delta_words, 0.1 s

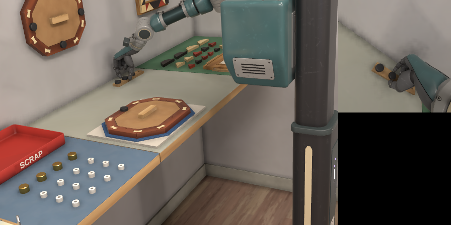R -231 554 1798, -3 100 2, -87 -3 50, 18, tips 15 25 124, 15 71 125, 7 44 74, -10 40 66, -21 39 59. Base. Camera 577, -4 38 93, 100 9 0

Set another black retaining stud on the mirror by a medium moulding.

R right 0 tipaway 0 close 4t500503500i500496500m500500499r500500500l500500499 B500500500
